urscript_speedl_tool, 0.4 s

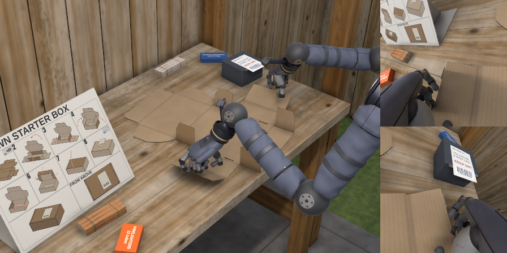R 315 1137 1813, 0 99 -12, -28 12 95, 36, tips 16 16 107, 14 90 109, 6 44 75, -10 40 66, -22 39 59. L 49 1136 1384, 11 99 6, 98 -12 17, 36, tips 15 -16 107, 14 -90 108, 6 -43 74, -10 -40 66, -21 -39 60. Base. Camera 1180, 0 58 82, 100 -1 0

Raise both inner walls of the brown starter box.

speedl(in_tool([0.063, -0.061, -0.085, 0.16, 0.20, -0.01]), a=5) # right
rq_move(193) # right
set_thumb([0.000, 0.000, 0.000]) # right
set_index([0.004, -0.019, -0.007]) # right
set_middle([0.000, 0.000, 0.000]) # right
set_ring([0.000, 0.000, 0.000]) # right
set_little([0.000, 0.000, 0.000]) # right
speedl(in_tool([0.064, 0.060, -0.085, -0.16, 0.20, 0.02]), a=5) # left
rq_move(192) # left
set_thumb([0.000, 0.000, 0.000]) # left
set_index([0.003, 0.018, -0.006]) # left
set_middle([0.000, 0.000, 0.000]) # left
set_ring([0.000, 0.000, 0.000]) # left
set_little([0.000, 0.000, 0.000]) # left
set_base([0.000, 0.000, 0.000])
